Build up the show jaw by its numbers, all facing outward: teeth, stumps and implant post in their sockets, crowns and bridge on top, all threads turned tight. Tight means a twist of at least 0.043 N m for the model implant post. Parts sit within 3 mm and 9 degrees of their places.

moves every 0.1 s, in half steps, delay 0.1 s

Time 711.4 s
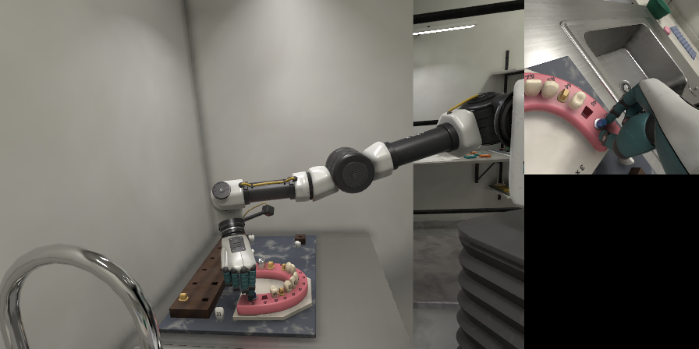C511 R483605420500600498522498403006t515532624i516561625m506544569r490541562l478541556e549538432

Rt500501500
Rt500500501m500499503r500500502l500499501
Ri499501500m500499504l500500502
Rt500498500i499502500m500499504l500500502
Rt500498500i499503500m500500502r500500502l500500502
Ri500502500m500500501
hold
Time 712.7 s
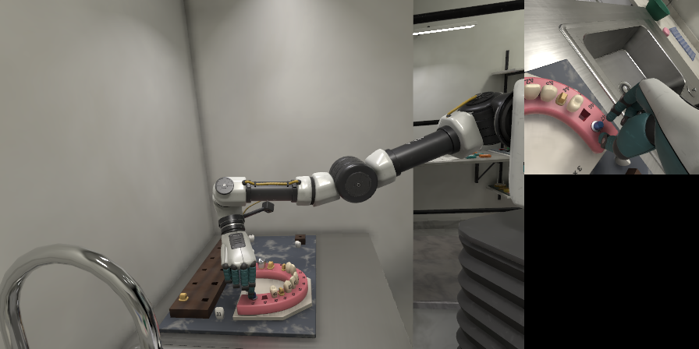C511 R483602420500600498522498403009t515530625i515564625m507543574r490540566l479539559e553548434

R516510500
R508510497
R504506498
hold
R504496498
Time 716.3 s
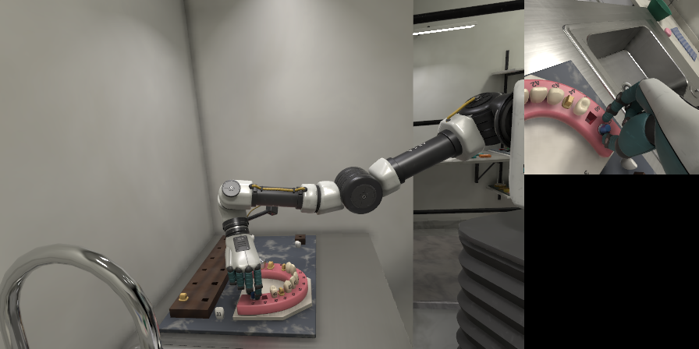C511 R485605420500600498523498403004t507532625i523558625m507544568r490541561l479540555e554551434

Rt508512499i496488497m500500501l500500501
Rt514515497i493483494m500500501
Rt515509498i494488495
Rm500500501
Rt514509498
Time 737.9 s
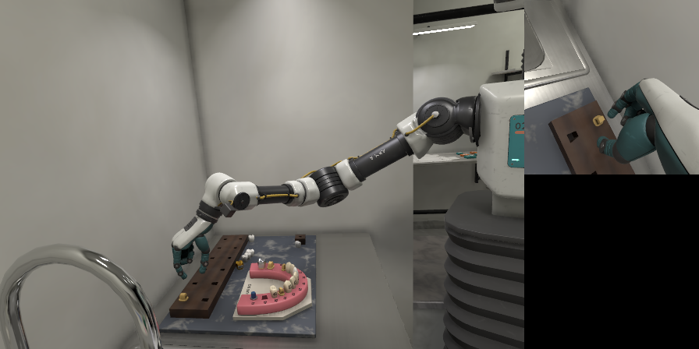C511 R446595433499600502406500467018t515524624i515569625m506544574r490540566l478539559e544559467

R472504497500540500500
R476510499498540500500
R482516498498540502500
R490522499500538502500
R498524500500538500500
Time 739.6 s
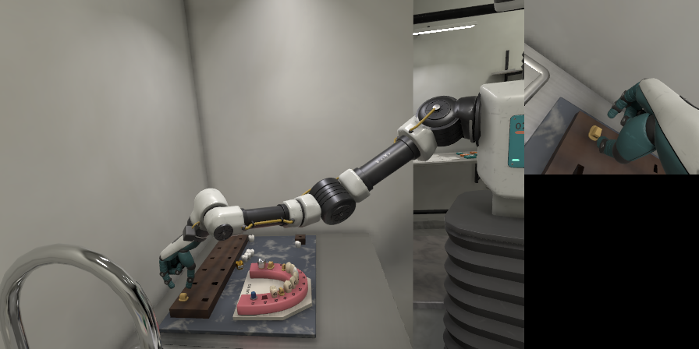C511 R439602433500600500402500518018t515524624i515570625m506544574r490540566l478539559e542561447

R506508499t501502500i500499500
R508520499t500506499i500495499m500500499r500500499
R508524499t500503500i499497500m501500500r501500500
R506518501t500504499i500497499
R504514502t500498500i500501500m500500501r500500501
R504510500t500503499i500497499m499500500r499500500
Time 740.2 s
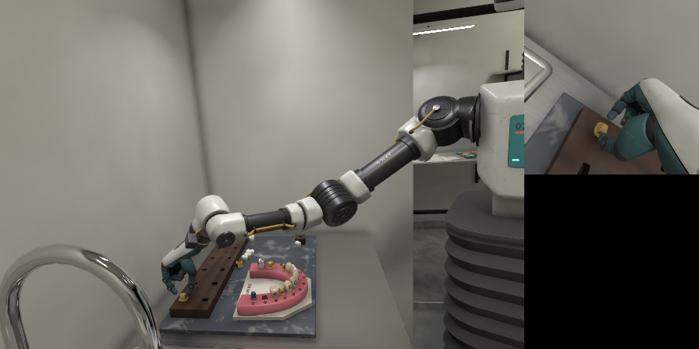C511 R439607432500600500402500518012t515528624i515566625m507544574r490540566l479539559e543562447

R504504500t501507499i501493499m500500497r499500497l500501498
Rt501511498i501490498r500500497l501500497
Rt501508498i501492498m500500497r500500497l501501497
Rt499495501i499505501m500500502r500500502l500499502
Rt500499501i500501501
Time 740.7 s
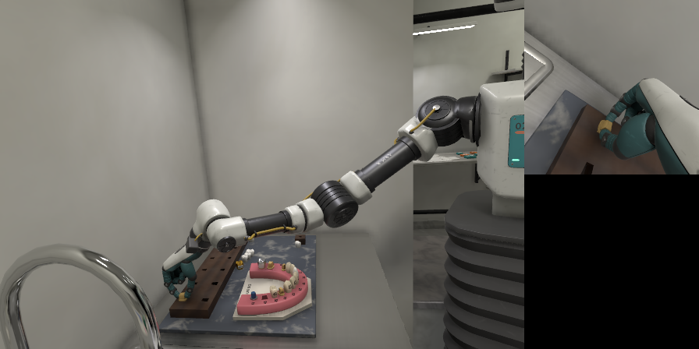C511 R439609432500600500402500518003t516534623i516560624m507544571r490540563l479539556e543563446

Rt500504499i500496499m500500499r500501500l500500501
Rt501509498i501491498m500500497r500500497l501501497
Rt500509498i501491498r500500497l501501497
Rm500500497r500500497l501501498
R504492500m500500497r500500497l501501498
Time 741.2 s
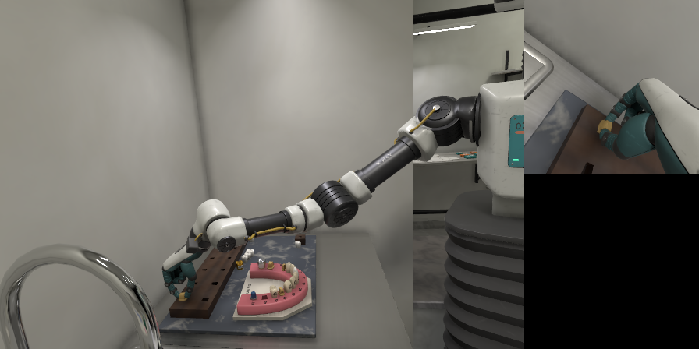C511 R439609432500600500402500518003t515534623i516560624m507544570r490540562l479540556e543563446

R504472500t501509498i501491498m500500497l500500498
R508450497500502500500i501491497m500500497r500500497l500500498
R526440481500512500500t501510497m500500497r500501497l500500498
R548444459500524500500i502490497m500500497l500501498
R566452439500532500500
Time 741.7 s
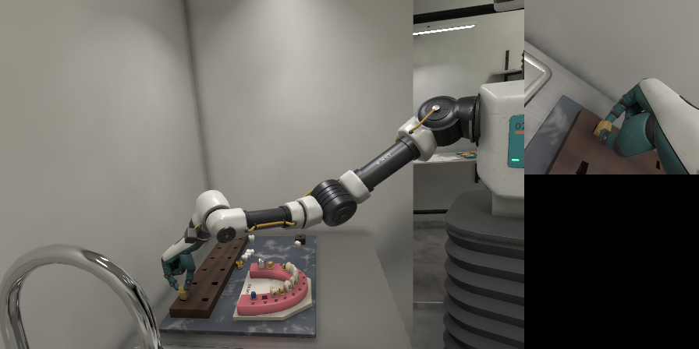C511 R442600430500600500403500523002t515534624i516559625m507544566r490540558l479540553e544564448

R575458429500534500500m500501498r500501498l500501498
R577464429500534498500
R571466434500532498500
R557472448500526498500t501510497r499502499
R540480463500518498500
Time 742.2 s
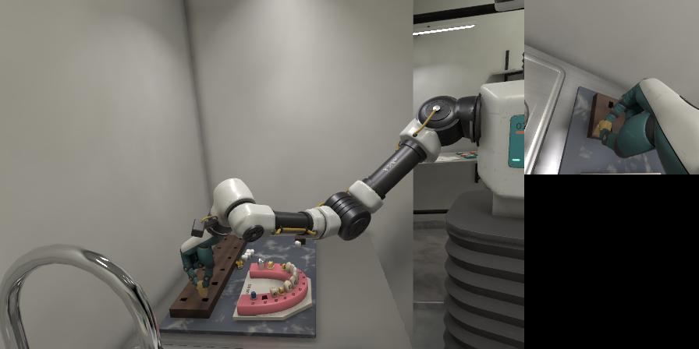C511 R458591414500600500412500548003t515534624i516559625m507545563r490542556l478542551e548569438

R524488481500510500500
hold
R504496500
hold
hold
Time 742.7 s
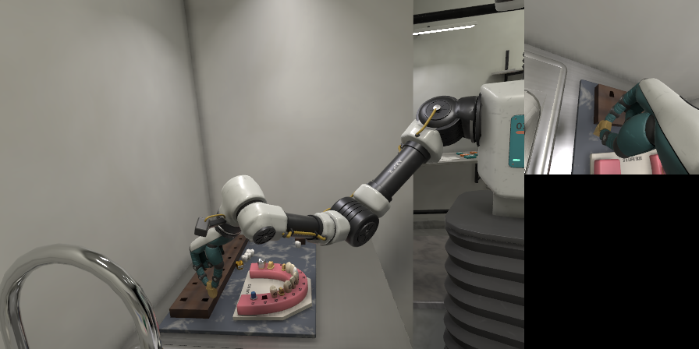C511 R463589410500600500417500555003t515534624i516559625m507545563r490543556l478542551e550570433

hold
B500500499
B501504492
B503510480
B506518465
B509524451
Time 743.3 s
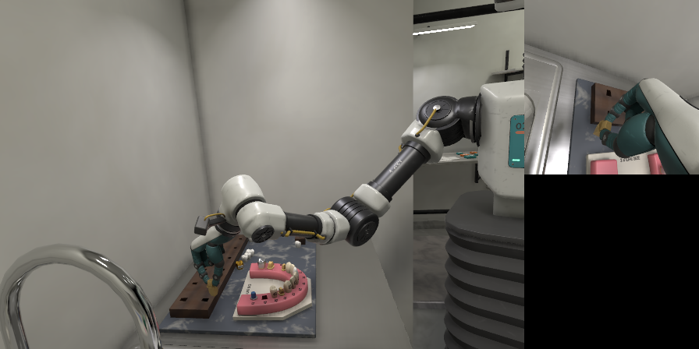C511 R464589415500600500419500558003t515534624i516559625m507545563r490543556l478542551e553570434

B511530440
B512533433
Rt502510497 B513535429
B513535426
B513535427
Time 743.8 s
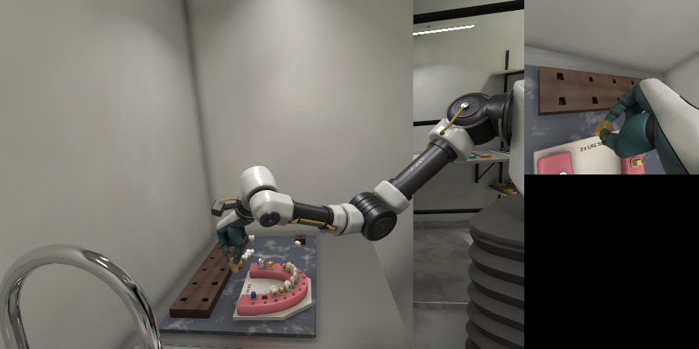C511 R477589442500600500435500576003t516534624i516559625m507545563r490543556l478542551e568570440

B512532433
B510528441
B508523452
B506517466
B504510480
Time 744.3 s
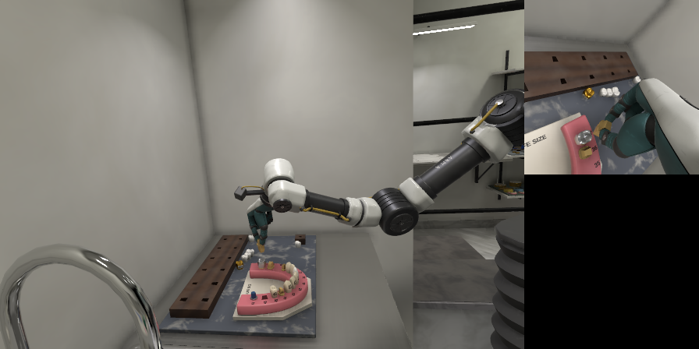C511 R493589464500600500453500588003t516534624i516559625m507545563r490543556l478542551e581570443

hold
hold
hold
hold
hold
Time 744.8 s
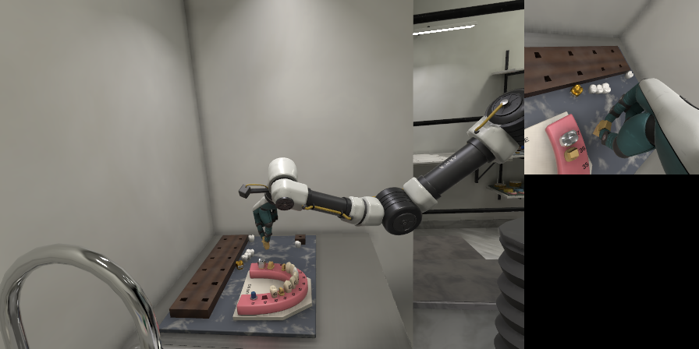C511 R495589467500600500455500589003t516534624i516559625m507545563r490543556l478542551e582570443

hold
hold
hold
hold
R502496478500506500500
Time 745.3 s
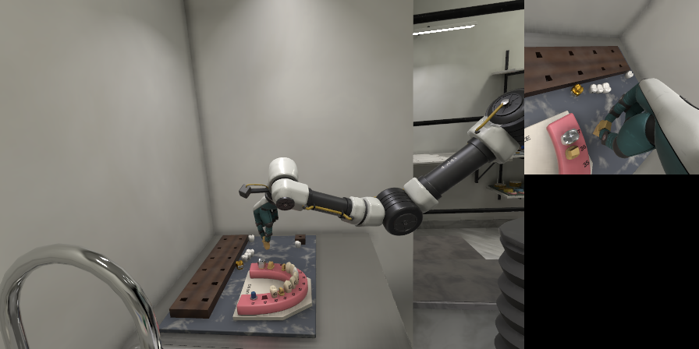C511 R495589466500600500455500589003t516534624i516559625m507545563r490543556l478542551e582570443

R501498454500510500500
R498500424500516500500
R496502410500520500500
R493500400500524500500
R495500398502526500500
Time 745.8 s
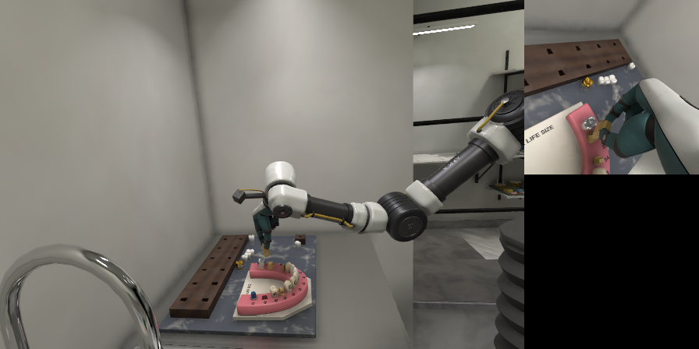C511 R494590453500600500465500594003t516534624i516559625m507545563r490543556l478542551e579570430

R495500396500526500500
R497502396500524500500
R496506404500522500500
R497514420500520500500
R501526450500516500500
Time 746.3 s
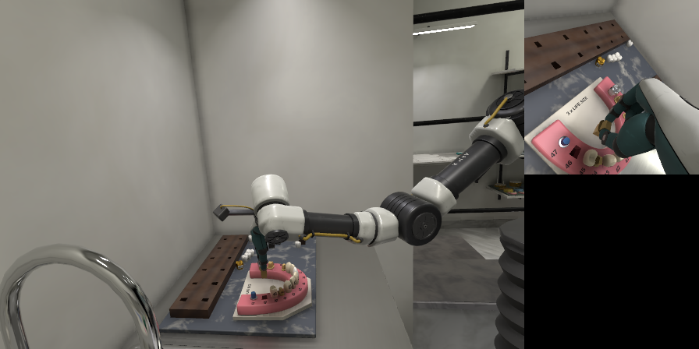C511 R492592425500600500488500599003t516534624i516559625m507545563r490543556l478542551e573560406

R502534480500512500500
R502522498
hold
R504496500
hold
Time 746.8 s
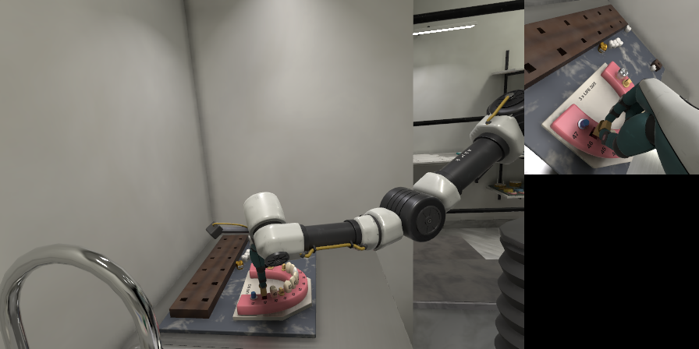C511 R492597421500600500495500600003t516534624i516559625m507545563r490543556l478542551e573558404

hold
hold
hold
R504500498502504500500
R504502496504508500500
R504504496
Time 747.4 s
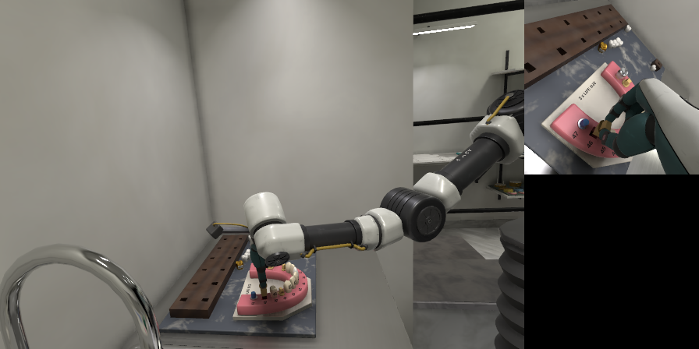C511 R492598421500600501496499600003t516534624i516559625m507545563r490543556l478542551e573558404

R504506498
R504508500
R504508500
R502506500
R502506500
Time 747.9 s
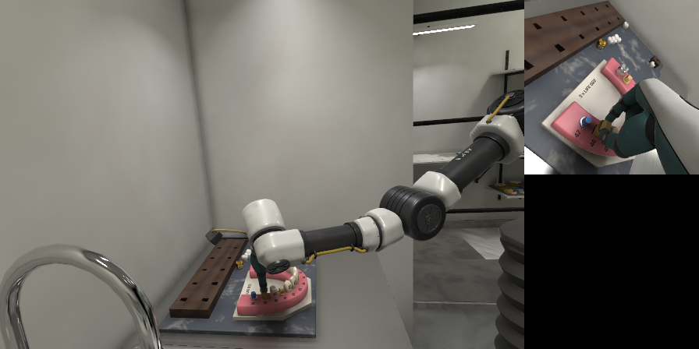C511 R492600420500600502498498600003t516534624i516559625m507545563r490543556l478542551e573557404

R502506498
R504508498
R504508498
R504508500
R504508500
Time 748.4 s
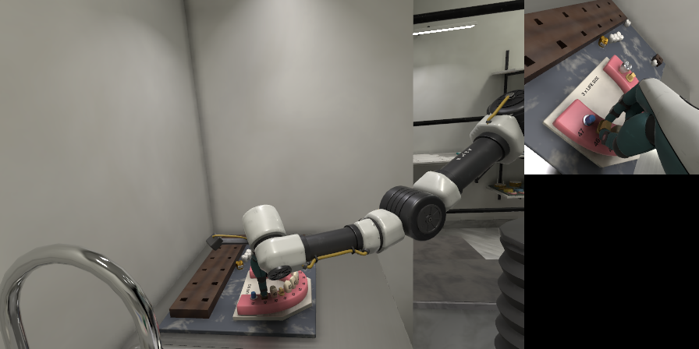C511 R492603420500600502498498600003t516534624i516559625m507545563r490543556l478542551e573557403

R504506500
hold
R504496500
hold
R502496500
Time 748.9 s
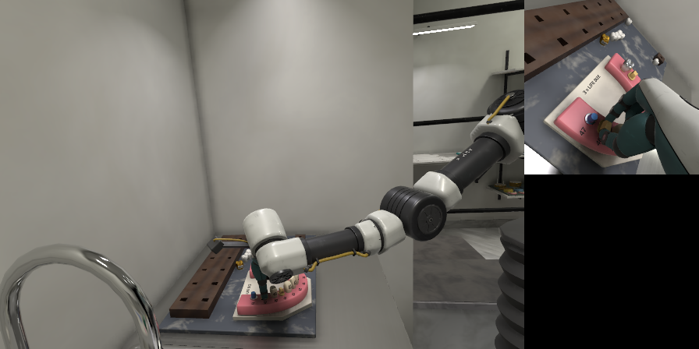C511 R492605420500600502498498600003t516534624i516559625m507545563r490543556l478542551e573557404

hold
hold
hold
Rt502507498i501493497
Rt500502499i500498499
Rt500499500i500501500
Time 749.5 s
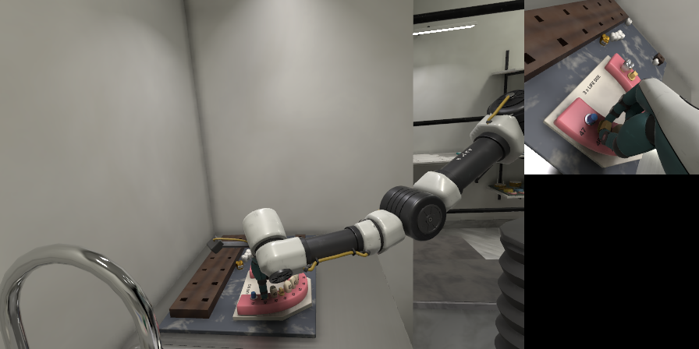C511 R492605420500600502498498600003t516534624i516559625m507545563r490543556l478542551e573557404

Rt500497500i500503500
Rt500497500i500504500
hold
Rt500498500m500499502r500499502l500499501
Rt500498500i499502500m500499506r500498504l500499504
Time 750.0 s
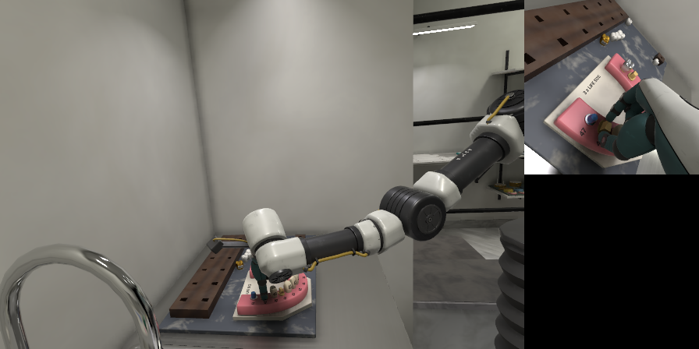C511 R492605420500600502498498600009t516530624i516563625m507545563r490543556l478542551e573557404

R504490498t500492501i499508501m500498507r501497505l501498506
R504472500500498500500t499491501i499509501m500498505r500499506
R507454507500496500500m500499504l500500502
R516448536500490498500m499501504r500500504l500500502
R525454566500482496500r500500502
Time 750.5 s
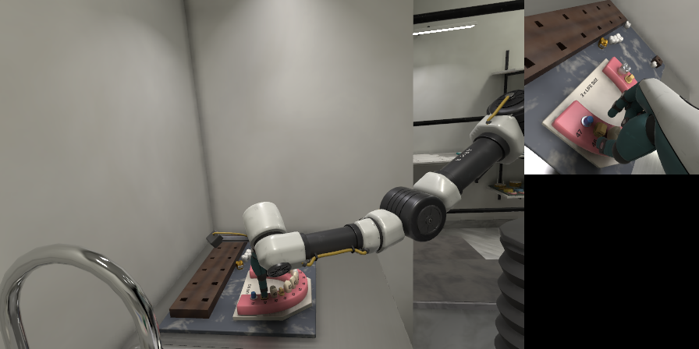C511 R492600421500600502497498600020t515522625i515572626m507542570r490541562l478540556e573558404

R534472587499478494500r500500502
R537486599501478494500r500500502l501500502
R537494599502478496500m500500501
R535494599502478496500
R537496599501476494500
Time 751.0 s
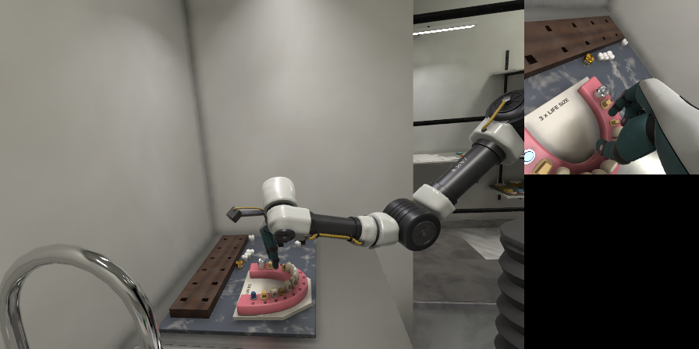C511 R500594445504600502477499597023t515521625i515573626m506543574r490540566l479539559e581573426

R537496601501476494500
R537496599502478496500
R537496599502478496500
R537496601502478496500
R537496601502478496500
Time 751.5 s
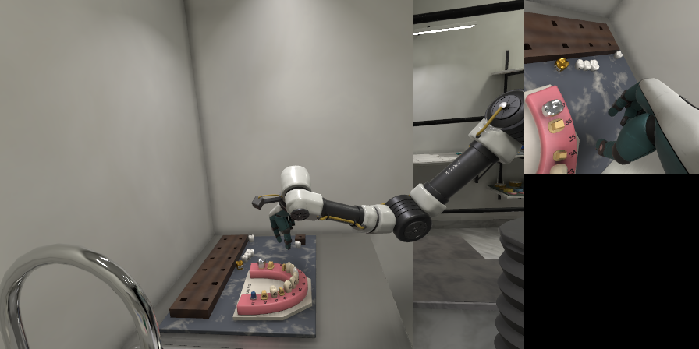C511 R508595469508600505460499591023t515521625i515573626m506543574r490540566l479539559e590576448

R537496601502478496500
R537496599504478496500
R534500595504480496500
R534506589502480496500
R528524571502480496500
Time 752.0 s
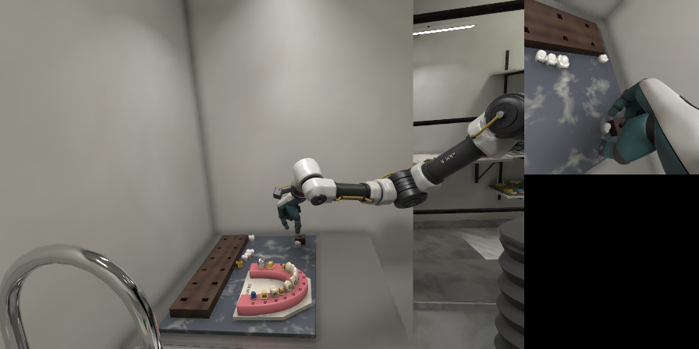C511 R517595495511599509442499582023t515521625i515573626m506543574r490540566l479539559e606564481

R522544554502480498500
R511554529502484498500
R505546511502488498500
R500528498
R500510498
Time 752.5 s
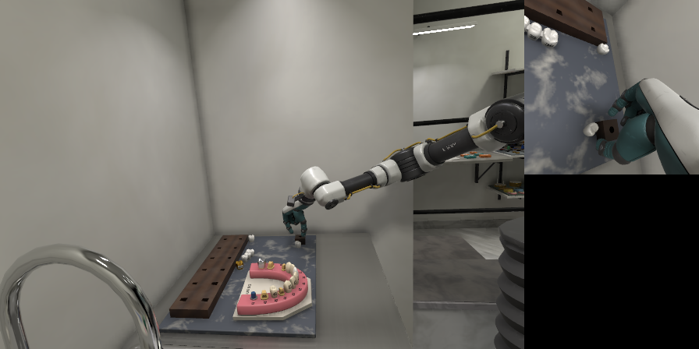C511 R522606508512599512430500572023t515521625i515573626m506543574r490540566l479539559e614552494

hold
hold
hold
R502508498500498500500t500505499i500495499
R502518500500496500500t501509498i501491498m500500498r500500498l500500499
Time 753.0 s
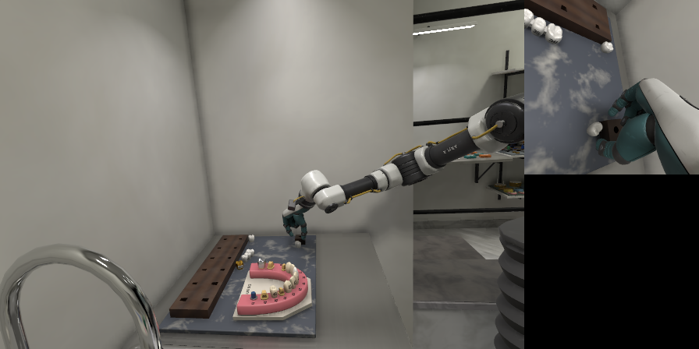C511 R522608508512598512430500571022t515521625i515573626m506543574r490540566l479539559e615555492

R500524500500496500500t500504499i500495499m500501500r500500499l500499500
R500520500t500499500i499501500r500499500
R502516498500498500500i499504501m500500501r500500501l500500501
R502510498t500497501m500500501
hold
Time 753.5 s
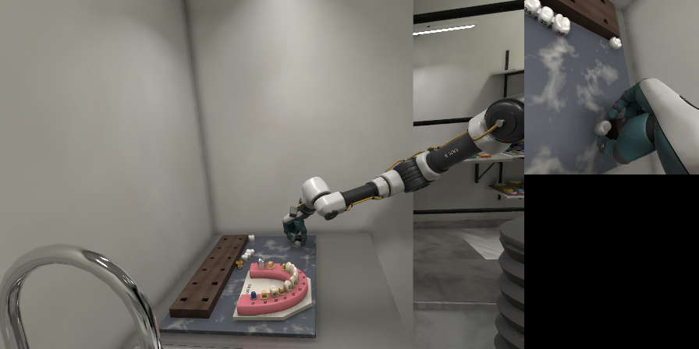C511 R522613508512598512428500569018t515524624i515570625m506544574r490540566l478539560e615559490

hold
R500496498
Rt500506500i500495500
hold
Rt500506500i500495500
